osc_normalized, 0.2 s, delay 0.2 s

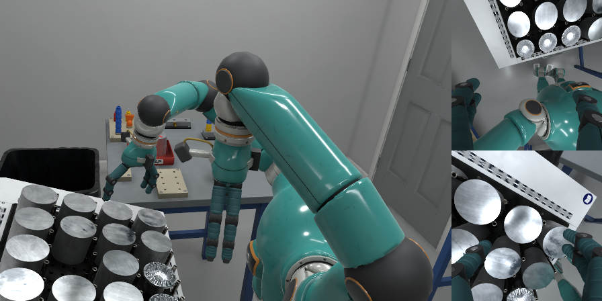R 499 -77 1061, 25 -4 -97, -64 -75 -13, 101, tips 0 -60 146, 12 59 146, -12 59 147. L 262 264 1244, 0 0 -100, 0 -100 0, 126, tips 0 75 145, 12 -74 147, -12 -74 147. Base. Camera 276 811 1630, -1 -90 -43, -99 -5 12

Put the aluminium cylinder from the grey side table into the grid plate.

[-0.014, -0.303, -0.013, -0.017, 0.005, -0.122, -0.61, 0.000, 0.000, 0.000, 0.000, 0.000, 0.000, 0.000, 0.000, 0.000, 0.000, 0.000, 0.000, 0.000, 0.000, 0.000, -1.00, 0.000, 0.000, 0.000, 0.000, 0.000, 0.000, 0.000, 0.000, 0.000, 0.000, 0.000, 0.000]
